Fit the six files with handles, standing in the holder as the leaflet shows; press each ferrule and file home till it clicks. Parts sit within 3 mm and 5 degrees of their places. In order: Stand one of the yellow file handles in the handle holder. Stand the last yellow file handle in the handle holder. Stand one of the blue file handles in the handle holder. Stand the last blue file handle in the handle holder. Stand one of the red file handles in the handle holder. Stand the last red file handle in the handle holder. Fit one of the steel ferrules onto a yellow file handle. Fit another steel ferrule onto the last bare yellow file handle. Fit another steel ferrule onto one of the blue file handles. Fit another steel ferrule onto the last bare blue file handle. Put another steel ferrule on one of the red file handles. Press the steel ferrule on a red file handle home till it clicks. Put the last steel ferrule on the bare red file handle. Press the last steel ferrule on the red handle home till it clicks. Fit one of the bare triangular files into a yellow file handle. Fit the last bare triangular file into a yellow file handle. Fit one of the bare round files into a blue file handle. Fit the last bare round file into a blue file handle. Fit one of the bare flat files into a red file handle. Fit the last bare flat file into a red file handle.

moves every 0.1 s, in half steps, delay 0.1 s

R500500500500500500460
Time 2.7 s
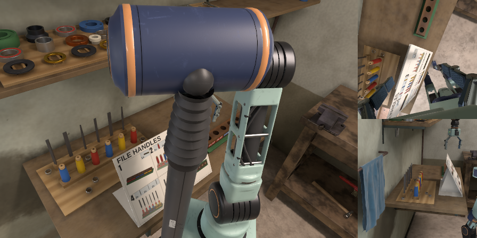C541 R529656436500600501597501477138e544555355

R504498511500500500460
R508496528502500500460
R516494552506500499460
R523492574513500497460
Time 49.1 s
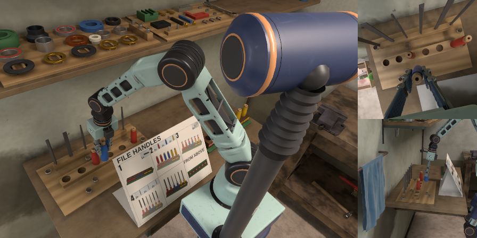C541 R441695421487598513572500569028e507571378

R589494550
R590494553
R592494554
R589496555
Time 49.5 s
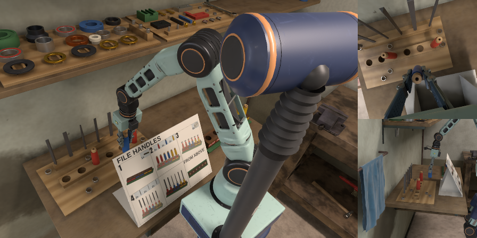C541 R461693433487598513572500569028e519564384

R589498555
R590498553
R589496555
R589496555
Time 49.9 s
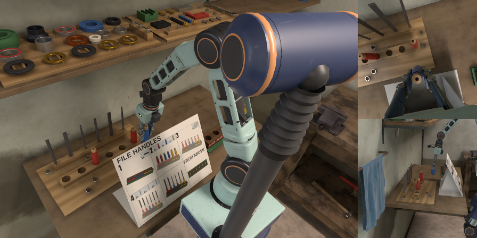C541 R482693445488598513572500569028e529561389

R590498553
R590498553
R590498553498502499500
R591498555e525502521
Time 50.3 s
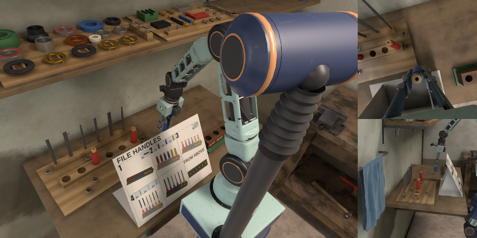C541 R501692457488598513572500569028e537560394

R593498556e522504522
R591498551
R592496552
R592496552
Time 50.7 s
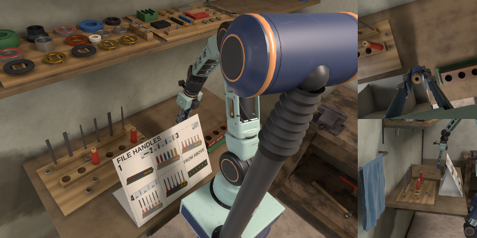C541 R522692470488599512573501569028e543560399

R593498550
R594498548
R592496545
R594496541
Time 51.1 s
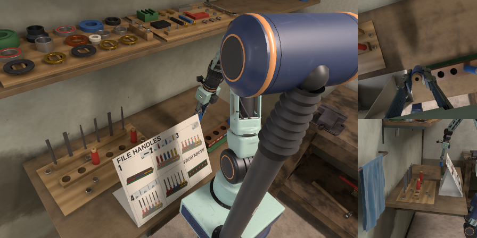C541 R543691481488599512573501569028e549562406

R596498540
R601502540
R597508536
R591522532
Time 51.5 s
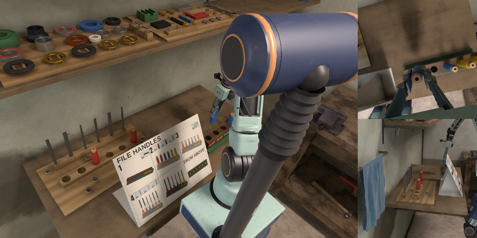C541 R565691490488599512573500569028e557566414

R580534524
R556544516
R529546508
R510532501
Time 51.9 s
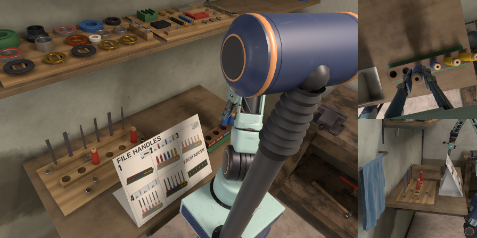C541 R580699494488599512573501569028e564572423

R500512500
R498502499
hold
hold
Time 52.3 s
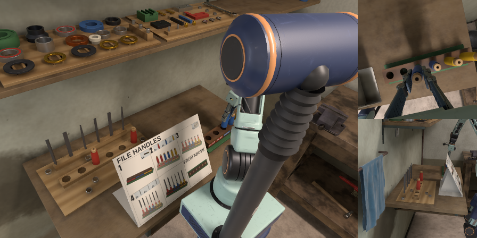C541 R580702494489599512573500569028e565574425

R500508500
R497514501
R497518501
R500522500
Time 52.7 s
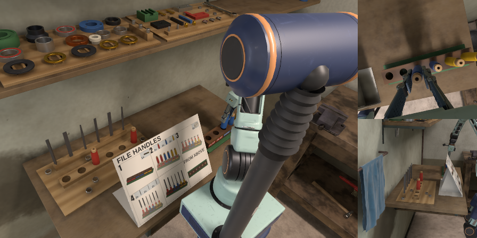C541 R580704495489599512573500569028e566574426

R500530500
R500540500
R500540500e504520520
R500532500e503516518
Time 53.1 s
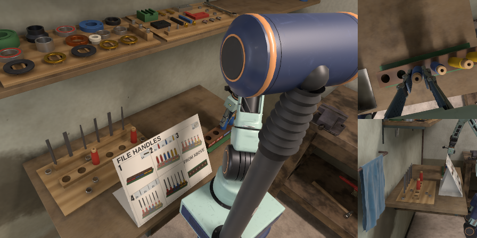C541 R580712495489599512573500569028e567578429

R500518500e503510511
R500508500e503504505
Re502502501
R500504500
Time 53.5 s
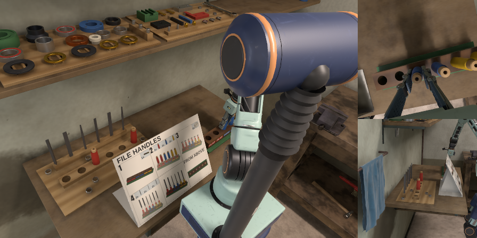C541 R580715495489599513573500569028e567580432

hold
hold
R500504500499500502512
hold
hold
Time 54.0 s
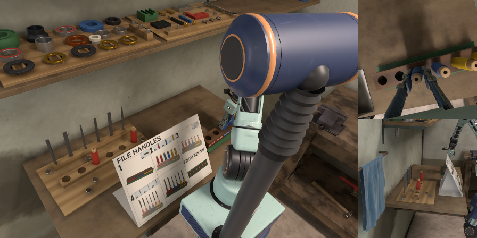C541 R580716495488599512573500569033e568580432

hold
R492492506
R478480516
R455468521
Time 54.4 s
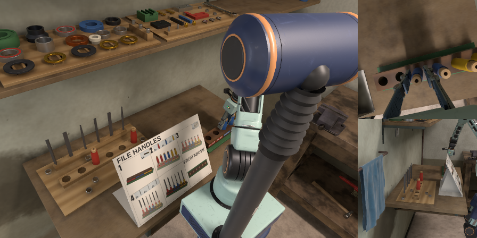C541 R579715496488598512573500569041e568580432

R433458518
R414456505
R403462487
R403468474
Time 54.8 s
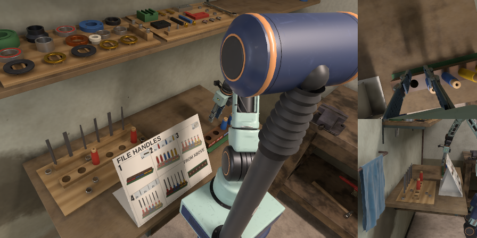C541 R563706498488598512573500569041e559576428

R402472465
R403478462500500500500e449476458
R404480460
R403482455500500500508
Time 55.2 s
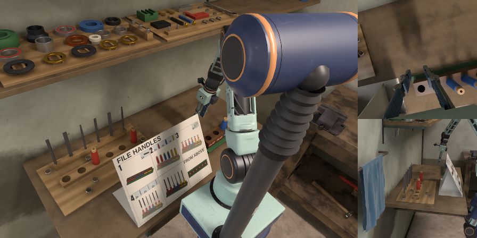C541 R541700490488598513573500568041e548570419

R406482454
R405484456
R403488455
R404490452498498499500
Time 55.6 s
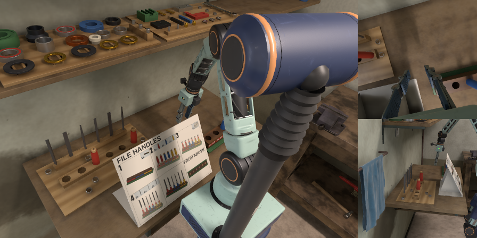C541 R519696480488598513573499568049e539566410

R405492450
R409496451
R407502450
R409510449
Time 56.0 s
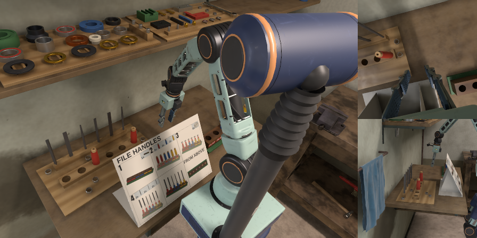C541 R499695469489599513572499569049e531565402

R408520446
R413534452
R420550463e441530495
R429556479
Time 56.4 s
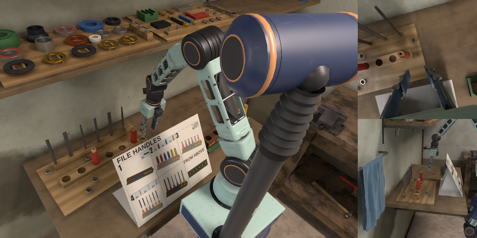C541 R479701458489599512572500569049e522567398

R449548500
R469534511
R486516510501498503500
R496504505
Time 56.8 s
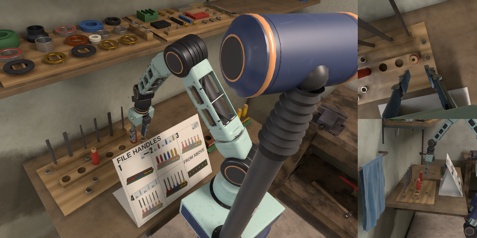C541 R469710457489599512572500569049e511575400

hold
hold
hold
R487512515
R475526530
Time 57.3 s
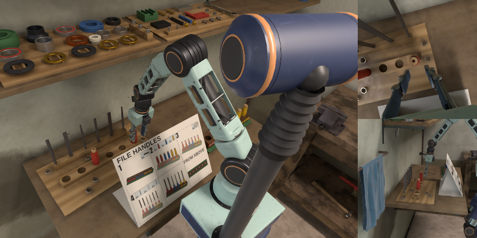C541 R469710458488598513572500570049e511576401

R472530533
R477522526500500500460
R487512515500500500460
R496506505500500500460
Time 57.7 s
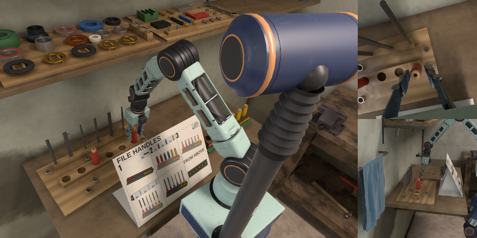C541 R463716464488599512572500570049e506582406

R499500502501500503460
R500500500501500503469
hold
hold
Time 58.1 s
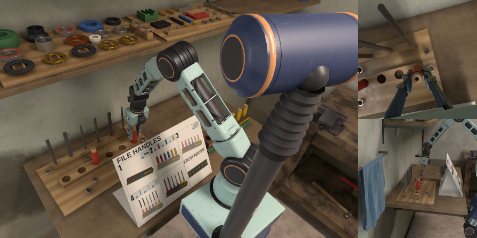C541 R463717465488598512572500570029e506583407

hold
hold
R500478500
R502454501
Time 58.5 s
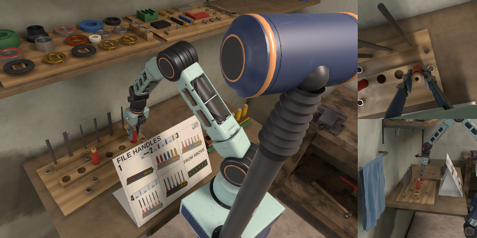C541 R463717465488598513572500570028e506583407

R516436501
R532432504
R559440511
R584452515
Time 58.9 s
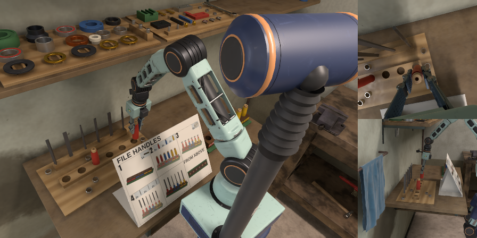C541 R466704465487598513572500570028e512576403

R596464517
R599474518499502497500
R601480519
R602484517
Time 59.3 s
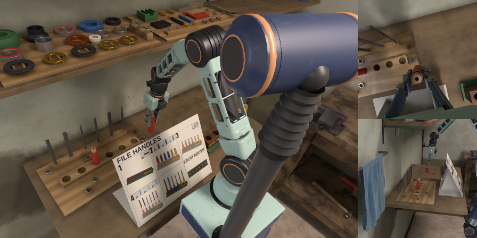C541 R487695469487598513572500569028e525568402

R602486517
R604488517
R604490517e539488502
R601492519e534492505
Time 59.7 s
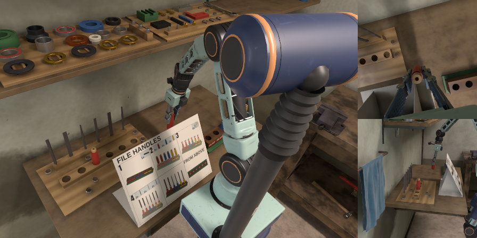C541 R510692473488598513572500569028e537563402

R601494519500502500500e535494507
R604494517
R602498517
R601500519
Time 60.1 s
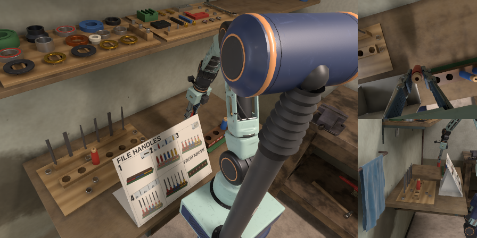C541 R533690477488598513573500568028e545562404

R605504520
R602510517
R594522516
R584536515
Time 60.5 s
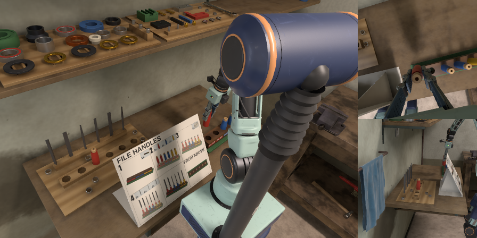C541 R555691481488598513573500568028e553563409

R556546510
R528544505
R510530501
R502514501
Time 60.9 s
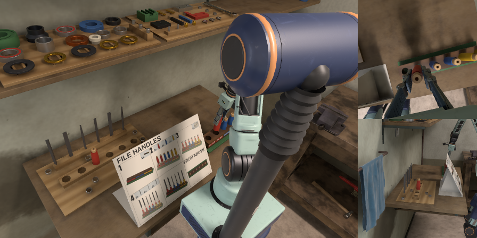C541 R568701484488598513573500568028e558568417

hold
R500500500
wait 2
R500506500
R501512498
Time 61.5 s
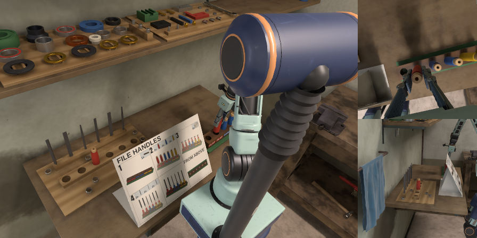C541 R569702484488598513573500568028e559568418

R503518499
R500522500
R498532499
R500540500
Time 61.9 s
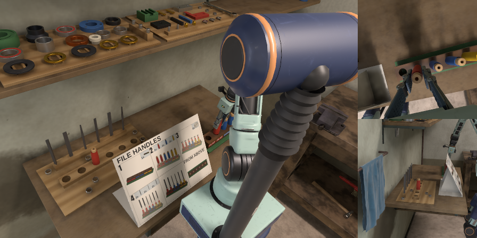C541 R569706484488598513573500568028e559570421

R500540500
R500532500
R500518500
R500508500
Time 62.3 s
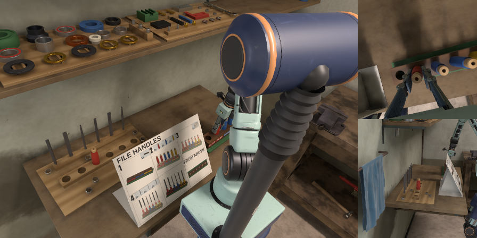C541 R569715484488598513573500568028e561574426

hold
hold
R500502500499500502512
hold
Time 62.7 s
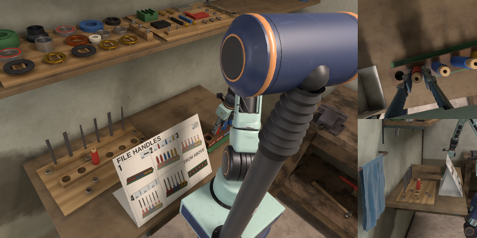C541 R569715484488598513573500568028e562574426

hold
hold
R492492506
R479478514
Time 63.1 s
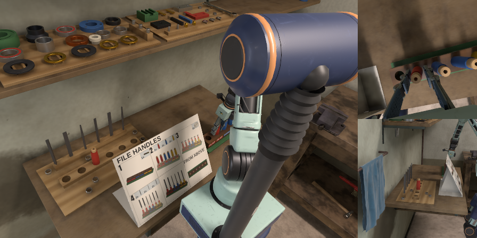C541 R569716484488598513573500568041e562575427

R459460522
R439448526499500497500e444486477
R424446521e438484471
R409452502
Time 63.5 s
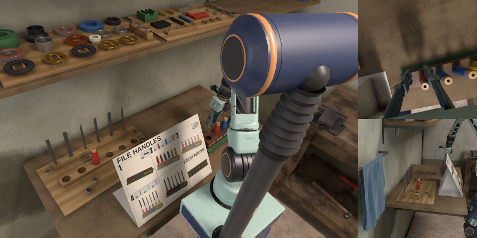C541 R558706489488599513573500568041e555572423

R404462483
R405474469498500499500
R404482460
R404486453499500497500
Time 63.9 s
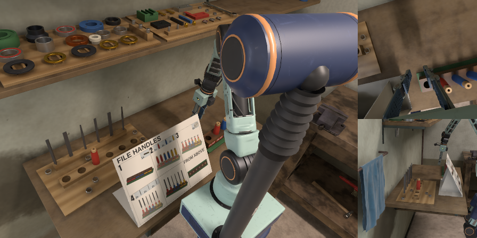C541 R537698484489599512573500568041e544568414

R408490448497498497500
R408492448
R408496446496500499508
R409496443
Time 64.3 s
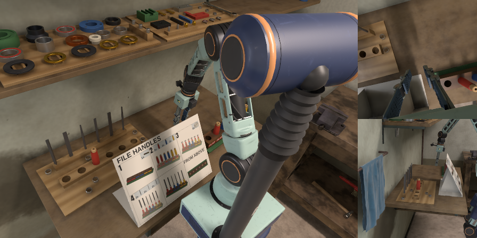C541 R515696472491599510573500569041e536565405

R410498441498500499500
R412500441498498499500e461500464
R413500440496498499500
R411502437
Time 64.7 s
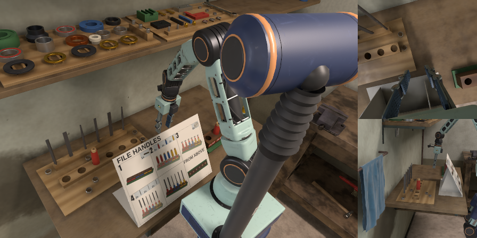C541 R495696459492599509572500569049e528564397

R415504438499500497500
R415504438499500497500
R414506436496500499500
R416508436
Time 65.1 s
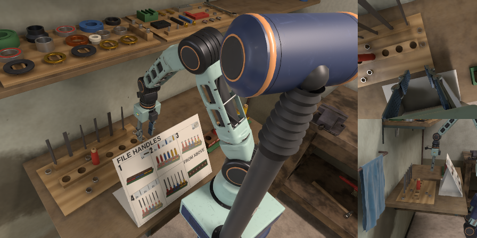C541 R476697445494600508572499569049e519566389

R416510434498498499500
R416512434
R412516435498500499500
R413520440
